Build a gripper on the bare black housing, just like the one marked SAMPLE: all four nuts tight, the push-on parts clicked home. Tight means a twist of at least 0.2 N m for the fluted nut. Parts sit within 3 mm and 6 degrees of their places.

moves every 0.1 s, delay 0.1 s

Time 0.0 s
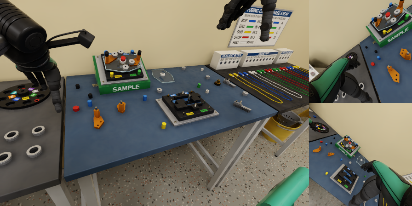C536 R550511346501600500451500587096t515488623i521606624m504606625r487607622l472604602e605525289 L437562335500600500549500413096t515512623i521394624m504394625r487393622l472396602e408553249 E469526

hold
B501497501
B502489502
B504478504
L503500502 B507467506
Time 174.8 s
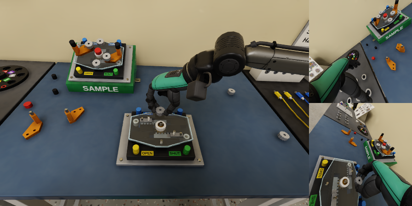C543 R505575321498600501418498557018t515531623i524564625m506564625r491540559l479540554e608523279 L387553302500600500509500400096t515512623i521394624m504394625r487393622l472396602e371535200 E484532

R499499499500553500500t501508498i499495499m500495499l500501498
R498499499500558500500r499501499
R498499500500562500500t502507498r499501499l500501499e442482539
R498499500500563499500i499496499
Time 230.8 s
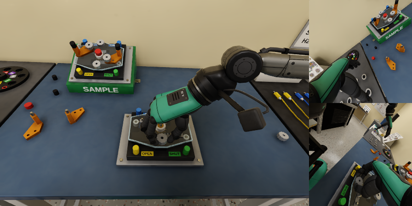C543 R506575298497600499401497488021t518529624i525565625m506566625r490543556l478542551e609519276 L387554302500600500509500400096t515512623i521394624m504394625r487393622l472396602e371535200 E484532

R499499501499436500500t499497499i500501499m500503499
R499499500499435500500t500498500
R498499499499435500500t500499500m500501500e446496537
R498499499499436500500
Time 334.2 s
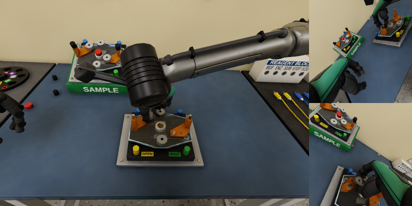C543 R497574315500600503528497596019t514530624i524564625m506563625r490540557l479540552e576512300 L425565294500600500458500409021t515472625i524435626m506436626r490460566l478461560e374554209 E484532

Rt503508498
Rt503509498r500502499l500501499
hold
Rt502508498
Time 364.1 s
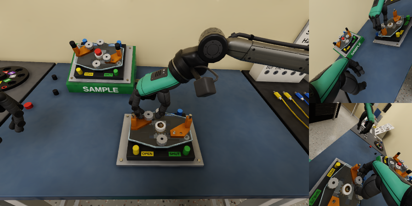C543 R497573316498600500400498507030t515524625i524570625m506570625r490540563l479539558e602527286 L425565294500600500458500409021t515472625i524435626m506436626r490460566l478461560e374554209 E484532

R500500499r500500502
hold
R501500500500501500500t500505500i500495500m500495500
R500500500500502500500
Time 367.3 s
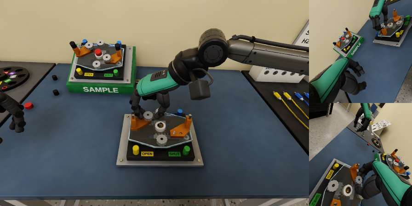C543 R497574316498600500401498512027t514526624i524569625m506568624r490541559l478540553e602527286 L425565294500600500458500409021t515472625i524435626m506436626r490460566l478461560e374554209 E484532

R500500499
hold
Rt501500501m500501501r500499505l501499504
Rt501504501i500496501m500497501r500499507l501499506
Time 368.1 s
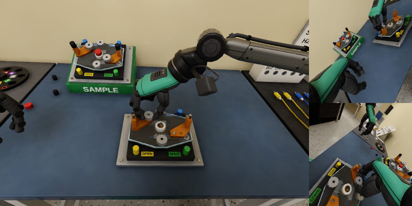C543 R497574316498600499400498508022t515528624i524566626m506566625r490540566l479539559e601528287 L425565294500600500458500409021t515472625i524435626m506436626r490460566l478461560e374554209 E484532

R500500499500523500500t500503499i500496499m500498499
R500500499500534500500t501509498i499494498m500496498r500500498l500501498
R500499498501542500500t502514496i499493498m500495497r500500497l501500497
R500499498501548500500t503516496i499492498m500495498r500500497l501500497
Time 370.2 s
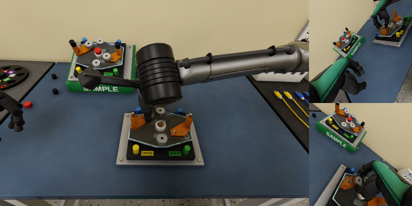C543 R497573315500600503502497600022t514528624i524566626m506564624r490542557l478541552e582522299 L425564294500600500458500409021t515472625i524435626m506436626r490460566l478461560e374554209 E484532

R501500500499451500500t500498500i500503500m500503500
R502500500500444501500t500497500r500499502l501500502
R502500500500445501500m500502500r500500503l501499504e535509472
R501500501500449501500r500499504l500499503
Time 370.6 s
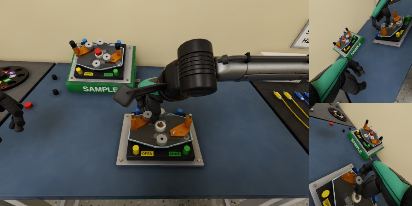C543 R497574315500600502444498583028t514526624i524569626m506568625r490542557l478541552e597525290 L425565294500600500458500409021t515472625i524435626m506436626r490460566l478461560e374554209 E484532

R500499501500451501500r500500503
R500500501499452501500r500500503l500500502
R500499501499456501500r500500502
R500499501499472502500t501500500r500500502
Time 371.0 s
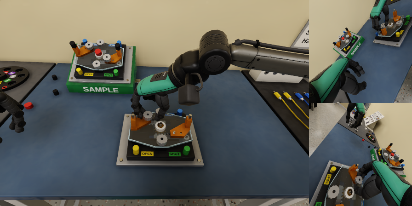C543 R497574315499600501404498527030t514524624i524570626m506569625r490541562l478540555e603528286 L425565294500600500458500409021t515472625i524435626m506436626r490460566l478461560e374554209 E484532

Rr500500502l500500502
R501500499500498500500
Rr500500502
R500500499500500500500r500499501l501500501
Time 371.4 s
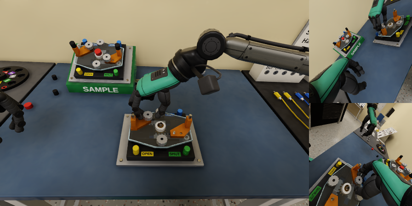C543 R497574316497600500400497502030t515524624i524570626m506569625r490541564l478540558e601529287 L425565294500600500458500409021t515472625i524435626m506436626r490460566l478461560e374554209 E484532

Rt500503500i500495500m500497500r500499501l501499502
R500500500500501500500t500504500i500494500m500495500r500499501
R500500500500503500500t500504500
R500500500500505500500t500503499i499497499m500499499
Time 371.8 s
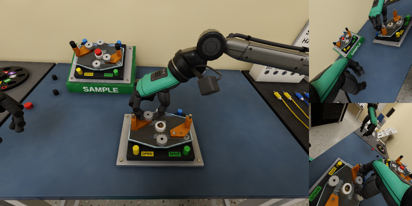C543 R497574315497600500400497503025t515527624i524567626m506567625r490540566l479539560e601529287 L425565294500600500458500409021t515472625i524435626m506436626r490460566l478461560e374554209 E484532

R501499500500509500500t501512497i499493498m500496498r500500498l500501498
R501499500500520500500t502519494i498490496m500492496r500500497l501500497e506494494
R500499499500532500500t502521493i498488496m500490496r500500497l501500497
R500499499500542500500r500500497l501501497
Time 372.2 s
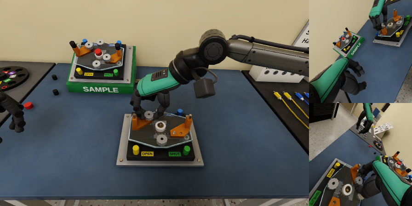C543 R497574315497600500402497518019t515530624i524565625m506565624r490540564l479539558e603528286 L425565294500600500458500409021t515472625i524435626m506436626r490460566l478461560e374554209 E484532

R499499499500547500500t503520493i498487496m500490496r500500497l501500497
R499499499500550500500m500490497r500500497l500500498
R498499500501554500500t504519494i498488497r500500497l500500498
R498499500501557500500t504516495i498490497m499492497r500501497l500500498
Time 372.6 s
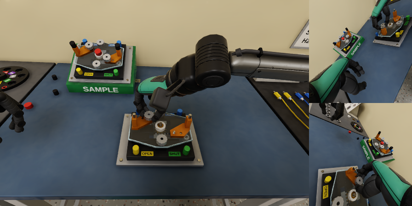C543 R497574315498600501431498572018t514530623i524564625m506564624r490540561l479539555e601526287 L425565294500600500458500409021t515472625i524435626m506436626r490460566l478461560e374554209 E484532

R498499500500561500500t504514496i499492498m499494498l500501498e444489535
R498499500500554500500t503511497i499494498m500496498r500501498l500501498
R499498500501531499500t503508498i499495498m500497499
Rt503507499i499496499m500498500r500501499l500501499
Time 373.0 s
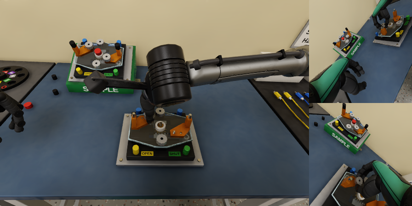C543 R497574315499600502503498600019t514530624i524563625m506564625r490541558l479540552e582522299 L425565294500600500458500409021t515472625i524435626m506436626r490460566l478461560e374554209 E484532

R501499500500502499500
Rt503508498m500498499r499501499l500501499
Rt502507498r499501499
R500500500500499499500t501504499i499497499m500499499
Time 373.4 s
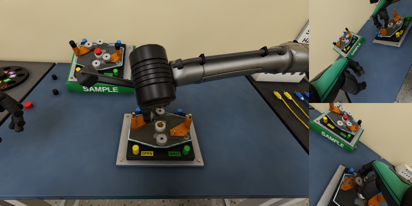C543 R497574315500600503513497599020t515529624i524564626m506564625r490542557l478541551e579522301 L425565294500600500458500409021t515472625i524435626m506436626r490460566l478461560e374554209 E484532

R501500500500497500500t500501500i500499500m500500501r501500500
R501500499500491500500t500499500i500501500m500501500r501499501l500499501
R501500500499479500500t500499500i500502500m500502500
R501500500499464500500t500498500i500503500m500503500e536504481
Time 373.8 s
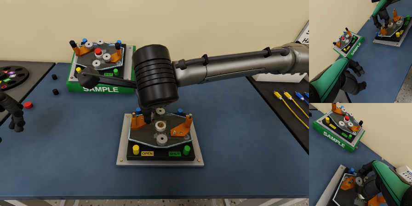C543 R497574315500600503507497600022t515527624i524564626m506565625r491542556l478541551e581522300 L425565294500600500458500409021t515472625i524435626m506436626r490460566l478461560e374554209 E484532

R502500500499450500500t500498500i500503500m500503500
R502500499500443500500t500497500i500503500m500503500
R501499500500444501500t500498500i500503500r500499502l501499502e537508471
R501499501500447501500r499501504l501498503
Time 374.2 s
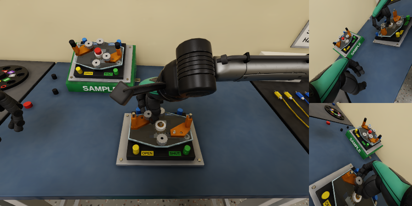C543 R497574315500600501447499585028t515525624i524568626m506568625r491541557l478541552e597525290 L425564294500600500458500409021t515472625i524435626m506436626r490460566l478461560e374554209 E484532

R501499502500449501500i500501500r499499505l501499505
R500500501500450501500
R499499501499457502500r500498503l500499503
R499499501499474502500r500500502l500500502
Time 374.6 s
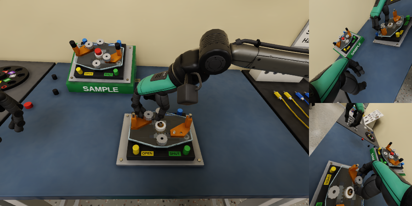C543 R497574315499600501404499529030t515524624i524570626m506569625r490540562l479539556e603528285 L425565294500600500458500409021t515472625i524435626m506436626r490460566l478461560e374554209 E484532

R500499500m501500500r500500502l500500502
Rr500500502
Rr500500502l500500501
hold
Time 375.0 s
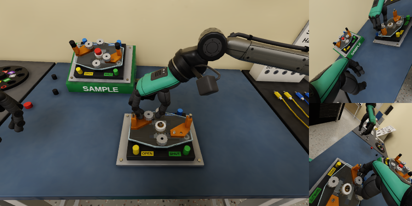C543 R497573315497600500400497506030t515524624i524570626m506569625r490540565l478539559e602529287 L425565294500600500458500409021t515472625i524435626m506436626r490460566l478461560e374554209 E484532

Rt500501500i500498500m500499500
Rt500505500i500494500m500495500
R500500500500502500500
R500500500500504500500t500501500i499498500m499500500
R500500500500506500500t501509497i499496498m499497498r500501499l501500499
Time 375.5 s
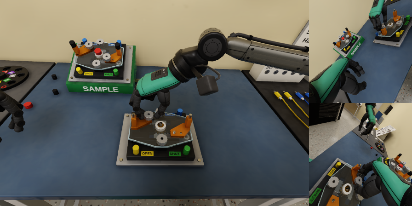C543 R497574315497600499400497507023t515527624i524566626m507566625r490540566l478539559e602529287 L425565294500600500458500409021t515472625i524435626m506436626r490460566l478461560e374554209 E484532

R500500499500513500500t501516495i498492497m499494497r500500497l501501497e504495496
R500499499500523500500t501512497i499494498m500495498
R500499499501534500500t502513496i499492498m500495498r500500497l501500497
R500499499501542500500t503516495i499490497m500493498r500500497l500500498
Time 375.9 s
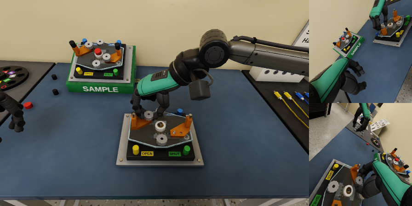C543 R497574315497600500403498526019t514530623i524565625m506564624r490540564l479540557e603528285 L425565294500600500458500409021t515472625i524435626m506436626r490460566l478461560e374554209 E484532

R500499499500548500500t503519494i498489497m500492497l500500498
R499499500500553500500t504520493i498488497m500491497r500500497l500501498
R498499500500556500500t504521492i498488496m500490496l500501498
R498499500501559500500t505519493i498489496m500491496r500501497l500501498
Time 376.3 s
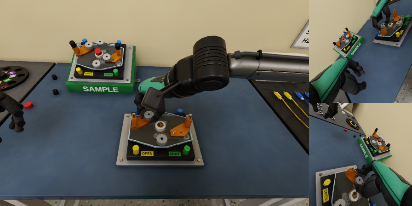C543 R497574315498600501438498579018t514531623i524564625m506564624r490540560l479540554e599526288 L425565294500600500458500409021t515472625i524435626m506436626r490460566l478461560e374554209 E484532

R498498500501559500500t505517494i498491497m500492497l500501498e441489533
R499498500501541499500t507516496i498493498m499493498r500501498
R500498500501519499500t509515496i498494498m499494498l500501499
R501499500500505499500t510514496i499496498r500501499
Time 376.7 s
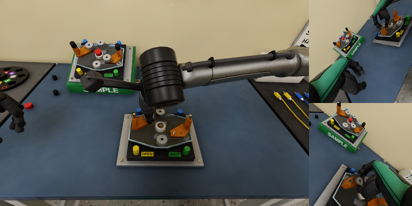C543 R497574315499600503507497600018t510530623i524562625m506565625r490541557l478541552e581523300 L425565294500600500458500409021t515472625i524435626m506436626r490460566l478461560e374554209 E484532

Rt510512497i499496499m500494498
Rt508511497m500498499r499501499
Rt505509498
R499500500500498500500t502504499i499498499m500499500r500501500
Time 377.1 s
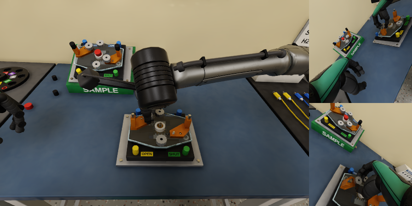C543 R497574315500600503511497599019t514530624i524565625m506563624r490542556l478542551e579523301 L425565294500600500458500409021t515472625i524435626m506436626r490460566l478461560e374554209 E484532

R499500500500494500500t499500500i500500499m500501500r501500500
R500501500499482499500t500499500i500501500
R500501500499467499500t500498500i500502500m500502500r500499500
R501501500499453500500t500498500i500503500m500503500
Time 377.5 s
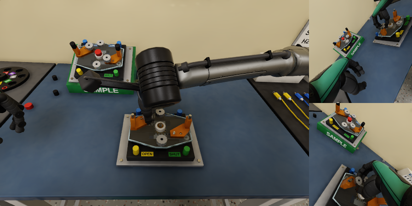C543 R497574315500600503500497600021t513528624i524566625m506564624r491542556l478542551e582524300 L425565294500600500458500409021t515472625i524435626m506436626r490460566l478461560e374554209 E484532

R501500499500445501500i500502500e549508468
R502499499500444501500t500498500i500501500r500500501l500499501
R501499500500448501500t501498500m500502500r500500503l501498503
R501499501500456501500r500500503
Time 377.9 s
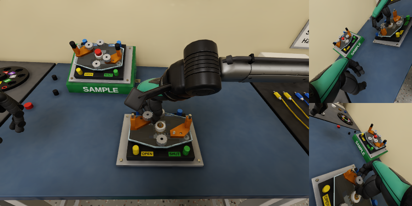C543 R497574315499600502435498576026t513526624i524568625m506567624r490541557l478542551e599526289 L425565294500600500458500409021t515472625i524435626m506436626r490460566l478461560e374554209 E484532

R500499501500474502500l500500502
Rm500500501r500499503l500500502
Rm500500501r500500502l500499502
Rt501499501m501501501r500500502l501498503
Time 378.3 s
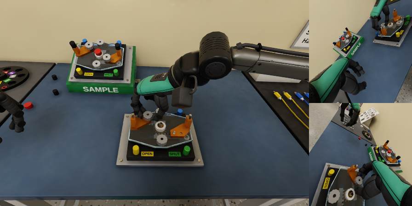C543 R497574315497600501410497544028t514525624i524568625m506568624r490541560l478540555e603528285 L425565294500600500458500409021t515472625i524435626m506436626r490460566l478461560e374554209 E484532

Ri500501500r500500502l501499503
Rl500500502
R501501499r500500502l500500502
Rr500500502
Rt501500500
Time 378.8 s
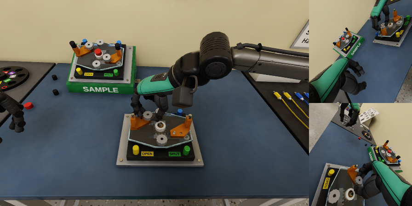C543 R497574315497600501410497544029t514525625i524569625m507569625r490541564l479539558e603528285 L425565294500600500458500409021t515472625i524435626m506436626r490460566l478461560e374554209 E484532

Rt501499500
hold
Rt501501500m500499500r500500501
Rt501505500i500495500m500495500
Ri500491500
Rt500505500i500497501m500495500
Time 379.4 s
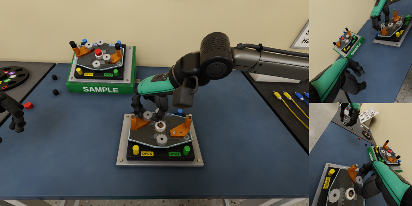C543 R497574315497600501410497544024t515528624i524567625m507567625r490541566l479539559e603528285 L425565294500600500458500409021t515472625i524435626m506436626r490460566l478461560e374554209 E484532

Rt500501500i499500500m500498500
Rt502519494i498492497m499491496r500500498l500501499
Rt504535485i497483494m499484492r500500497l501500497
Rt504532486l501500497
Rt504530487r499500497l501501497
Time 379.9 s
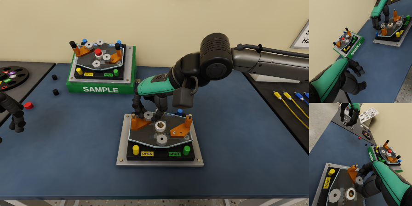C543 R497574315497600501410497544018t514531624i524565625m506564625r491541564l479539558e603528285 L425565294500600500458500409021t515472625i524435626m506436626r490460566l478461560e374554209 E484532

Rt504529488m499485494r499500497l501500497
R499499500500501499500i498483494l500500498
R499499500500502499500r500501497l500500498
R499500500500504500500t504528489i498484495m500488495l500500498
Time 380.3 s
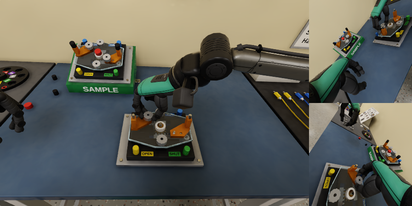C543 R497574315497600501410497544017t514532624i524565625m505563625r490540561l479539554e603528285 L425565294500600500458500409021t515472625i524435626m506436626r490460566l478461560e374554209 E484532

R500500499500511500500t504527489i497485495r500501497l500501498
R500500499500521500500t504526490m501489496
R499499499500528500500r500501498l500501499e493494507
R499499499500531500500t506529488i497484494m500487494l500501499
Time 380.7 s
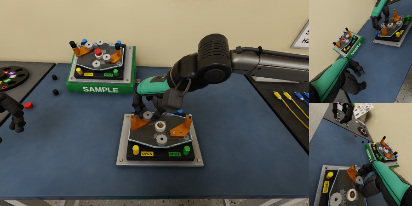C543 R497574315498600501418497558017t513532624i525565625m505563625r490541558l478540552e602528286 L425565294500600500458500409021t515472625i524435626m506436626r490460566l478461560e374554209 E484532

R499499499500531500500t509531486i497483494m499484493r500501499
R499499499500531500500t511532486m499483492l500501499
R499499500500531500500t512531486
R499499500500531500500t512530487i496486495e470492519
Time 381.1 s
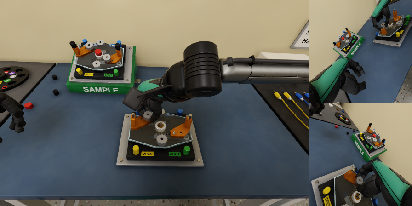C543 R496574315498600502450498586016t509532623i525563625m506564626r490542556l478541551e597526291 L425565294500600500458500409021t515472625i524435626m506436626r490460566l478461560e374554209 E484532

R500499500500532499500t514529487i496487495m500483492
R499499500501531499500t515528489m500485493
R498499500501522500500t515526490m500488495
R498499499500511500500
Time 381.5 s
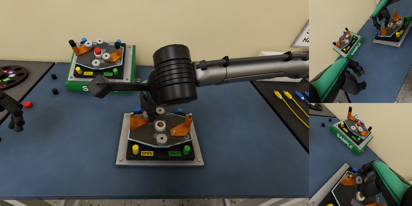C543 R497574315499600503491497600014t508533623i525564625m507562624r490543556l478542551e585523298 L425564294500600500458500409021t515472625i524435626m506436626r490460566l478461560e374554209 E484532

Rt517525490m499490496
Rt516523491m499494497
Rt516522492m499495498
Rm500496498
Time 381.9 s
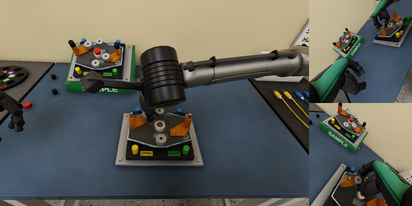C543 R497574315500600503501497600012t510534623i524565625m506558623r490543556l478542551e582523299 L425564294500600500458500409021t515472625i524435626m506436626r490460566l478461560e373554209 E484532

R496499499500499500500t512516495i498488497m500498499
Rt504506499i499496499m500499500
R496499500500498500500t500499500i500501500m500501500
R496499500
Rt502499500i500502500m500502500
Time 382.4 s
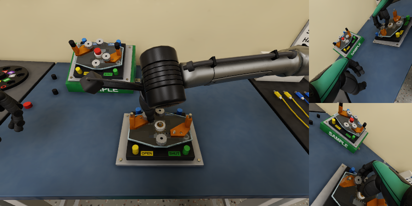C543 R497574315500600503500497600015t508532623i524566625m505559624r490543556l478542551e582523299 L425564294500600500458500409021t515472625i524435626m506436626r490460566l478461560e374554209 E484532

Rt502499500i500502500m500502500
Rt503494500i500506500m500506500r500499501l500499501
Rt506492500i500504500m501508500r500499504
Rt507493501i500502500m501509501l500499504
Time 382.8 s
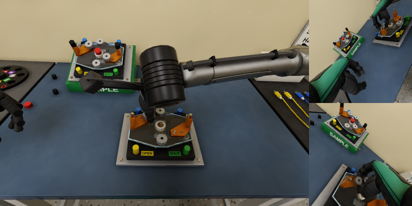C543 R496574315500600503499497600022t509528623i524569625m505564624r490542556l478541551e582523299 L425564294500600500458500409021t515472625i524435626m506436626r490460566l478461560e374554209 E484532

Rt504497501i500499500m501505501r500499507l501499503
R500500500499499500500t501501501i500498500m500500501l501499506
R500500500499498500500t500502500r500499505
R500501499500493500500r500500502l501499504
